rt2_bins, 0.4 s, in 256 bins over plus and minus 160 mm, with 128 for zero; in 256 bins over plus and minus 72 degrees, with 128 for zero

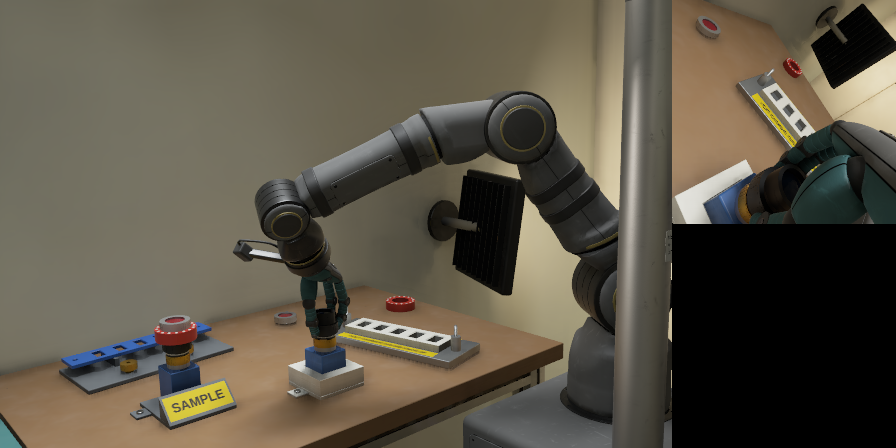R 370 265 92, 0 0 -100, 35 -94 0, 33, tips 13 16 104, 18 61 106, 4 61 105. Base. Camera -455 858 428, 78 -59 -18, -61 -79 -4

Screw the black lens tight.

0 129 128 128 127 128 96 148 127 111 132 129 140 130 128 134 130 128 128 128
